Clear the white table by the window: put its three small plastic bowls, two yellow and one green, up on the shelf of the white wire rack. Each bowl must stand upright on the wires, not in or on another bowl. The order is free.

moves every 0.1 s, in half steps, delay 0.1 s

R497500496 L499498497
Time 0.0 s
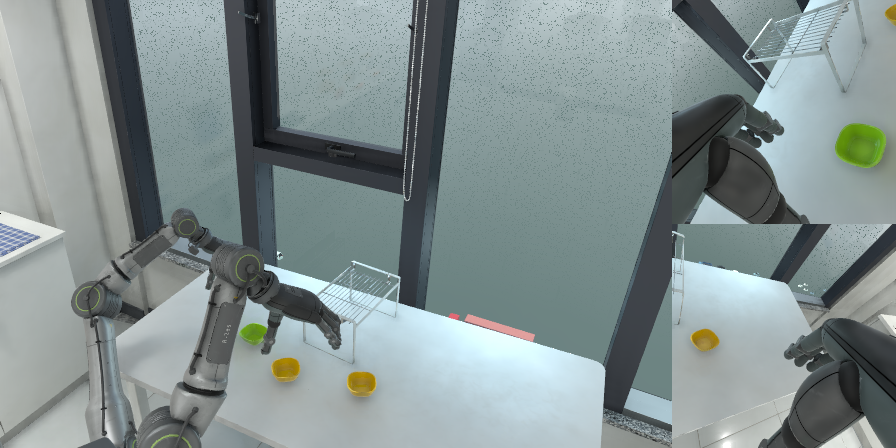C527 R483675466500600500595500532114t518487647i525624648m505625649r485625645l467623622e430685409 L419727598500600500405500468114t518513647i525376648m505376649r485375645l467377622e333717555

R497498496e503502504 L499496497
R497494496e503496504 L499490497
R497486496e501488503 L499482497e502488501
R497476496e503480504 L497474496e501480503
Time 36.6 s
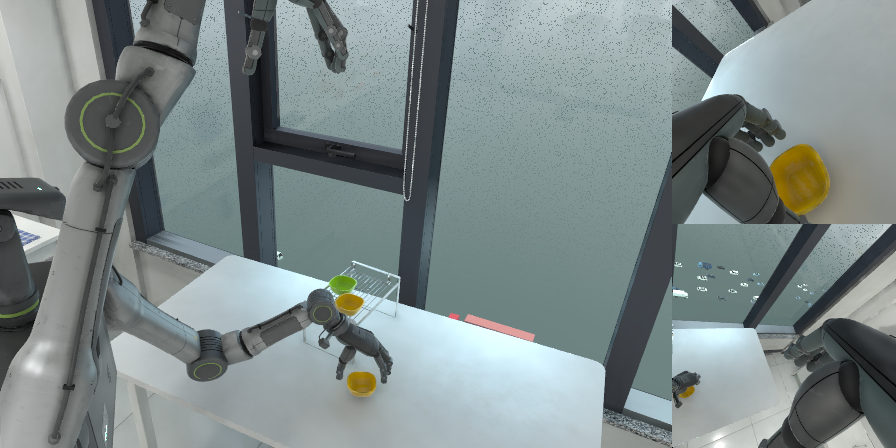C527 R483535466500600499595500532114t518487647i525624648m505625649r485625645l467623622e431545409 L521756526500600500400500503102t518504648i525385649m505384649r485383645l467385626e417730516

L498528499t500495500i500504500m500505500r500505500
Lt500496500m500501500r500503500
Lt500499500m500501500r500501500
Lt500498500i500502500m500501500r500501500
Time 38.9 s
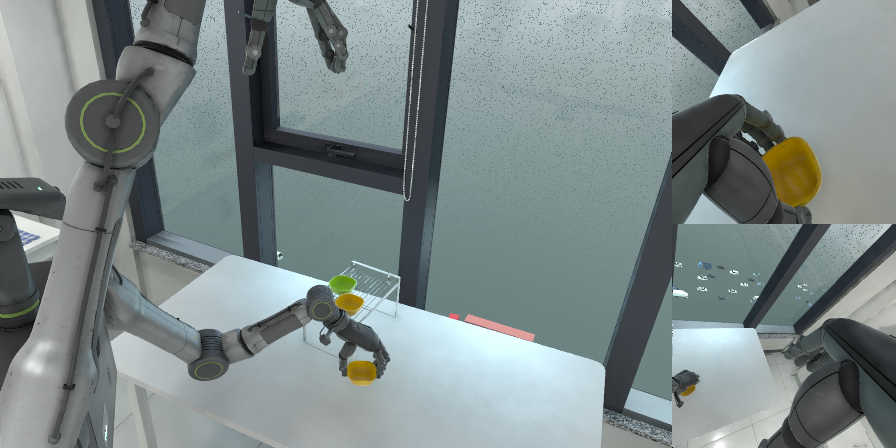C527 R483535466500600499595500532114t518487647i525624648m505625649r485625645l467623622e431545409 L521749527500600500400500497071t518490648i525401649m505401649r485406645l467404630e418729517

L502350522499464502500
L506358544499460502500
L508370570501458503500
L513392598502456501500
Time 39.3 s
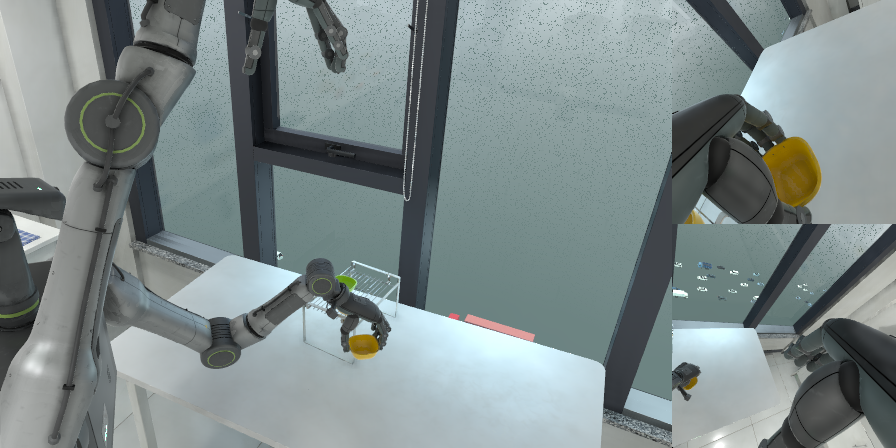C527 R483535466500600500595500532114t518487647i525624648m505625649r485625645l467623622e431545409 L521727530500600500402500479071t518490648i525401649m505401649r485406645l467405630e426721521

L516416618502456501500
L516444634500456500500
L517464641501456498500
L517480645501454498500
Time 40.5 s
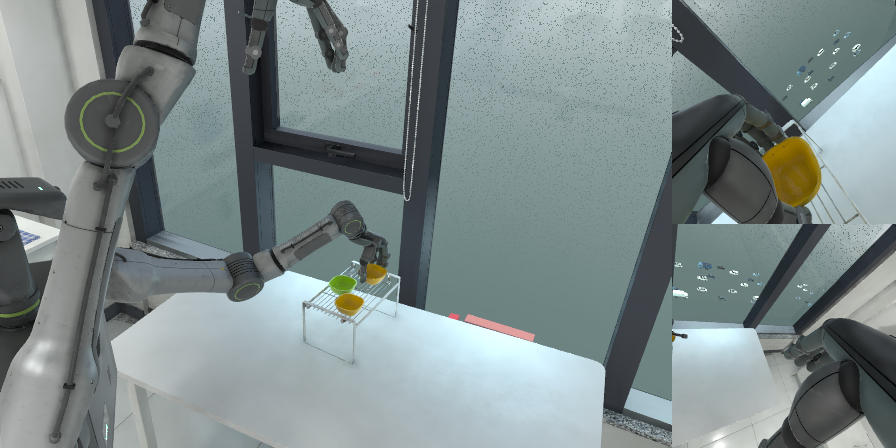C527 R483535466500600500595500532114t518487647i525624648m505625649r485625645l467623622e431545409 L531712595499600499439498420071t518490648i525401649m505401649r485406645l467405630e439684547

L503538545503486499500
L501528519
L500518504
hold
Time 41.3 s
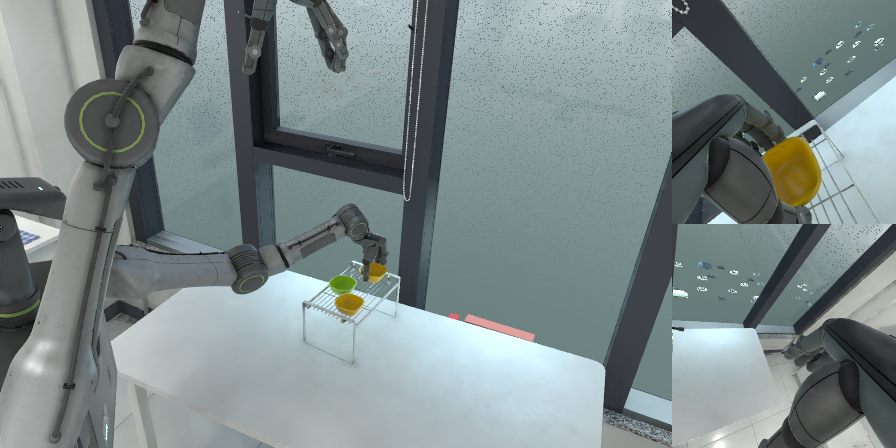C527 R483535466500600500595500532114t518487647i525624648m505625649r485625645l467623622e431545409 L531718604499600500446500416071t518490648i525401649m505401649r485406645l467405630e440683547

L497524496
L496538495
L497540496
L497536496
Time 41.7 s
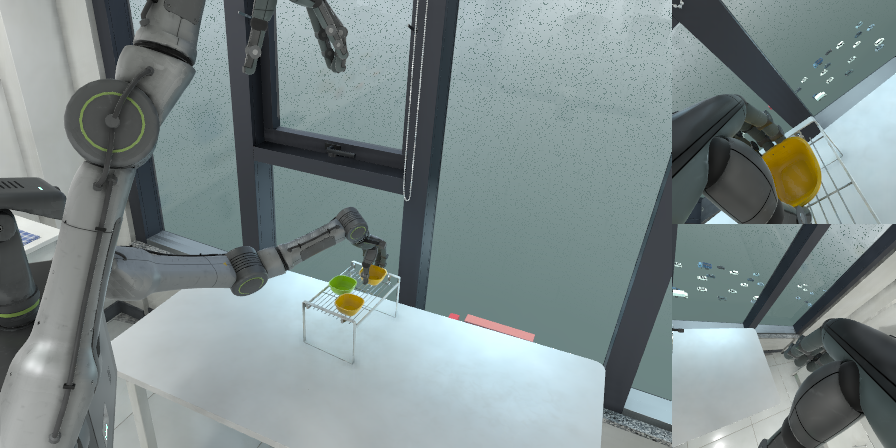C527 R483535466500600499595500532114t518487647i525624648m505625649r485625645l467623622e431545409 L531721603499600500446500416071t518490648i525401649m505401649r485406645l467405630e440684546

L497526496t501495500i500504500
L497516496t500498500i500501500m500501500
L497510496t500501500i500499500m500499500r500499500
Ll500499500
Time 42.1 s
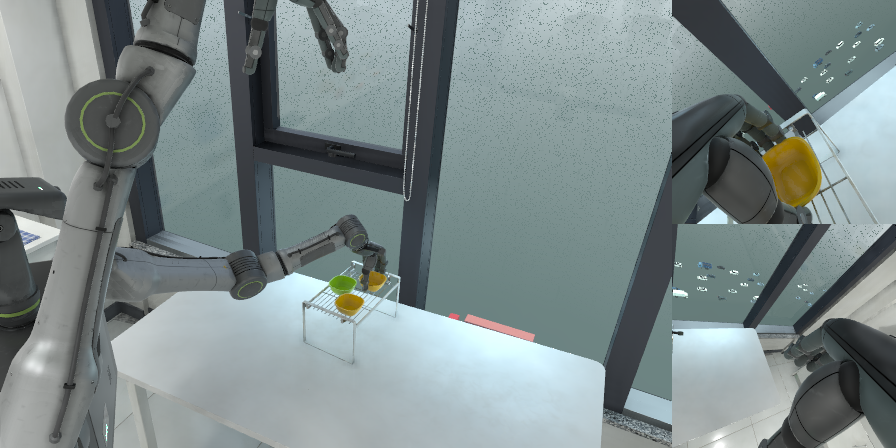C527 R483535466500600499595500532114t518487647i525624648m505625649r485625645l467623622e431545409 L531727603499600500446500416072t518491648i525401649m505401649r485406645l467405630e439686545

Lt500501500i500499500m500499500r500498500l500498500
Lt500501500i500499500m500498500r500498500l500498500
Lt500503500i500497500m500496500r500496500l500496500
Lt500506500i500493500m500492500r500492500l500492500
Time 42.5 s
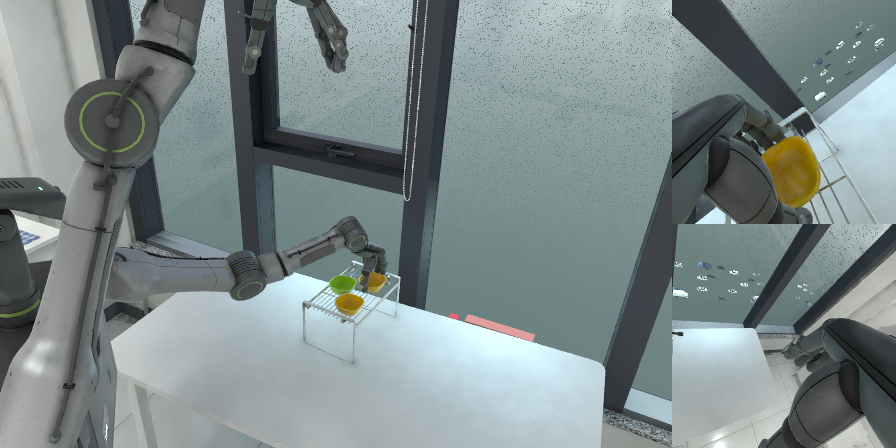C527 R483535466500600499595500532114t518487647i525624648m505625649r485625645l467623622e431545409 L531727603500600500446500416075t518492648i525400649m505400649r485405645l467403630e439686545

Lt500509500i500490500m500490500r500486500l500488499
Lt500506500r500487500l500489498
Ll500493498
hold
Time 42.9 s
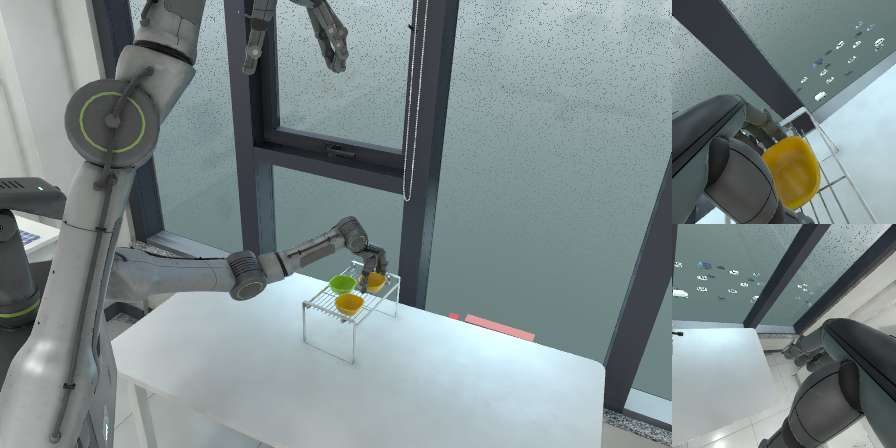C527 R483535466500600499595500532114t518487647i525624648m505625649r485625645l467623622e431545409 L531728603500600500446500416093t518500648i525390649m505390649r485391645l467390629e439686545

hold
L497480496501502498500
L495464497t500499500
L495440497
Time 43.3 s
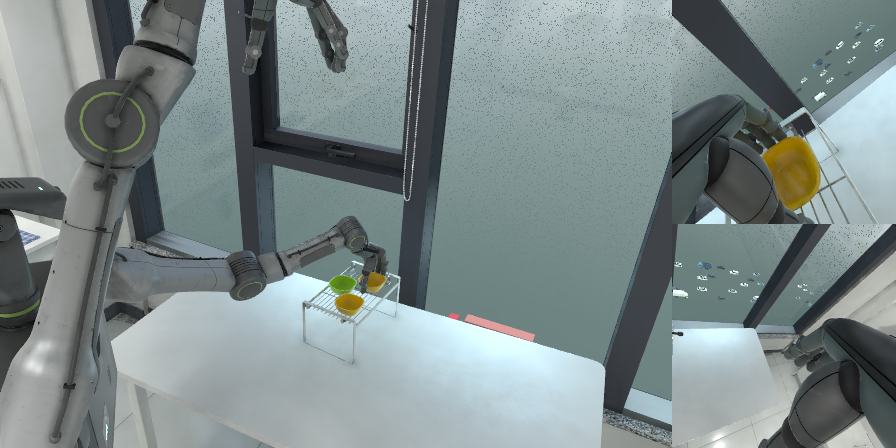C527 R483535466500600499595500532114t518487647i525624648m505625649r485625645l467623622e431545409 L531727603500600500446500416094t518501648i525389649m505389649r485388645l467388628e439686545

L488422498t500501500i500498500m500498500r500498500l500497499
L462412500t500505500i500494500m500494500r500494500l500494497
L431412501t500505500
L399428502
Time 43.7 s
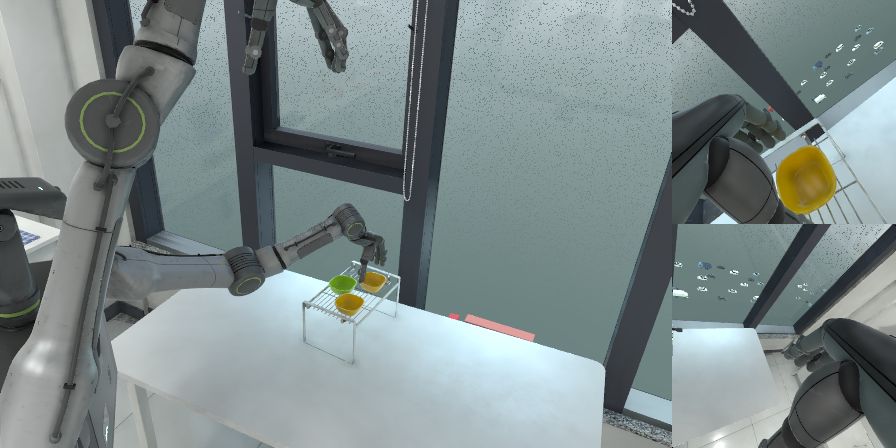C527 R483535466500600499595500532114t518487647i525624648m505625649r485625645l467623622e431545409 L529715603501600501445501416102t518504648i525384649m505385649r485384645l467384626e438685548

L380442503497500501500t500501500
L368456504l500501501
L367464503
L376470503l499500500
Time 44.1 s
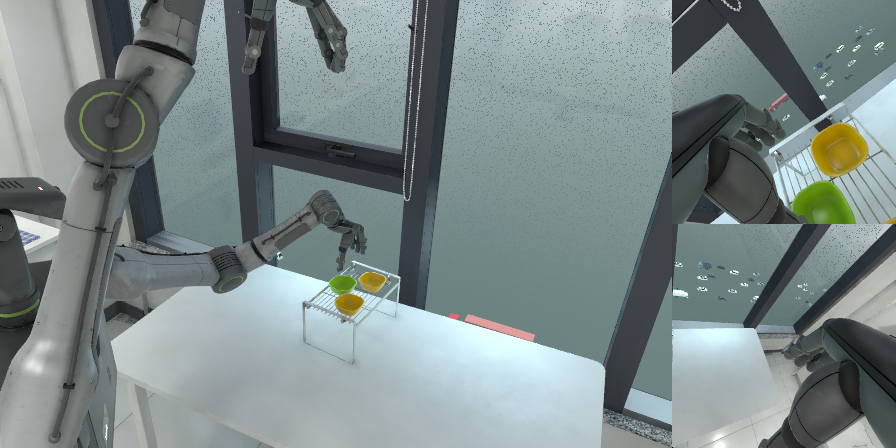C527 R483535466500600499595500532114t518487647i525624648m505625649r485625645l467623622e431545409 L511707605501600501446501416105t518506648i525383649m505383649r485382645l467382625e424689557

L390474502
L413480501l500499500
L436484500
L460490499
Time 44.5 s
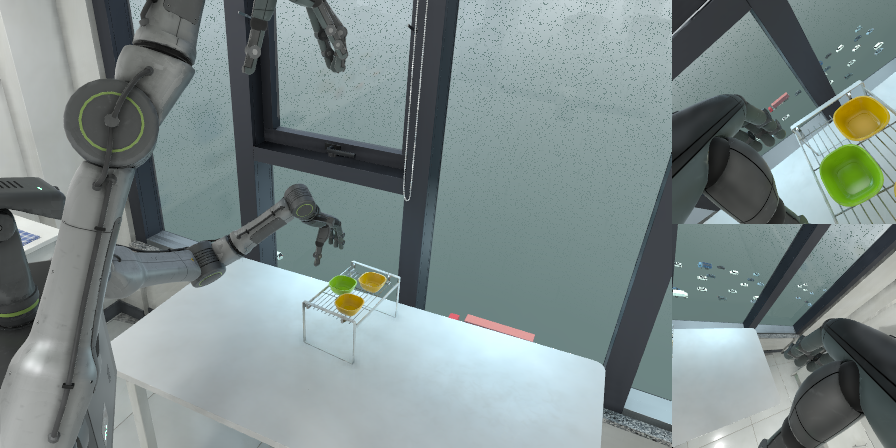C527 R483535466500600499595500532114t518487647i525624648m505625649r485625645l467623622e431545409 L494703605501600501445501416105t518506648i525383649m505383649r485382645l467383625e405690566

hold
hold
hold
hold
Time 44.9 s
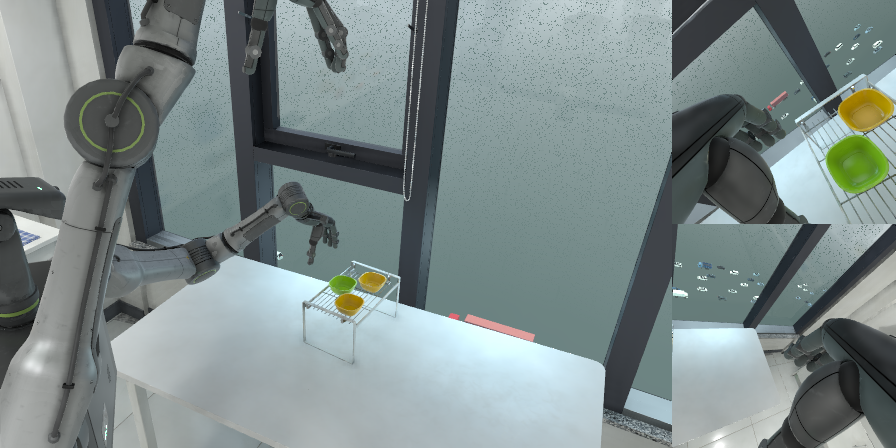C527 R483535466500600499595500532114t518487647i525624648m505625649r485625645l467623622e431545409 L491702605500600500445500416105t518506648i525383649m505383649r485382645l468384626e403690568

hold
hold
hold
hold
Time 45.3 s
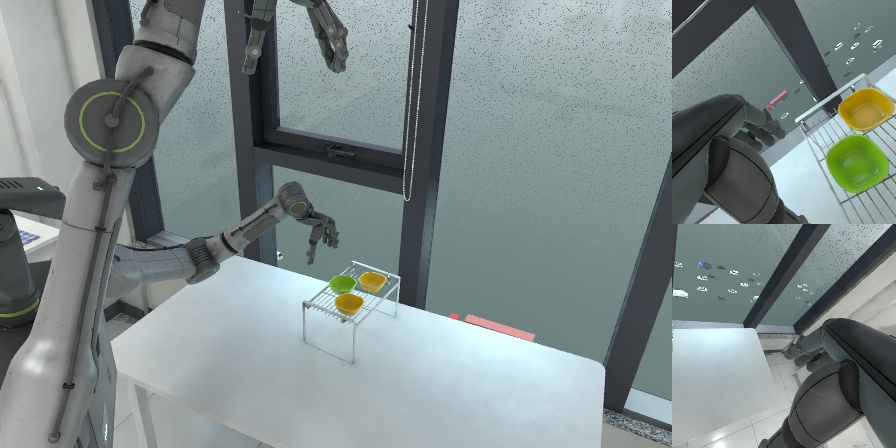C527 R483535466500600499595500532114t518487647i525624648m505625649r485625645l467623622e431545409 L491702605500600500445500416105t518506648i525383649m505383649r485382645l468384626e403690568

hold
hold
hold
hold
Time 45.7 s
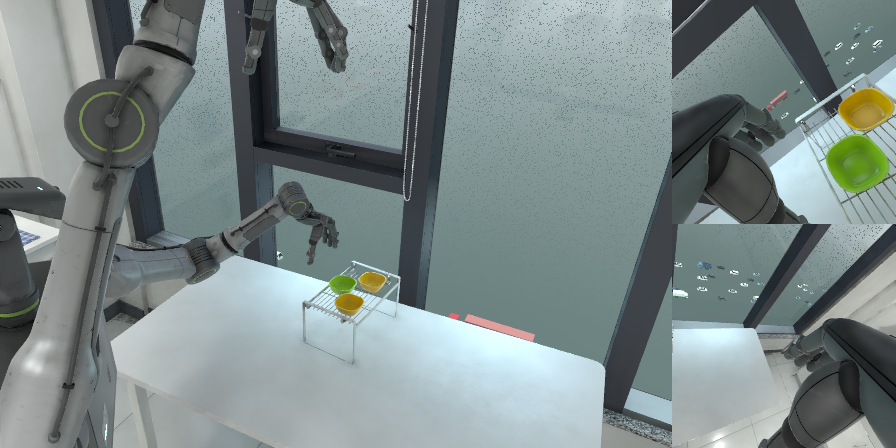C527 R483535466500600499595500532114t518487647i525624648m505625649r485625645l467623622e431545409 L491702605500600500445500416105t518506648i525383649m505383649r485382645l468384626e403690568

done
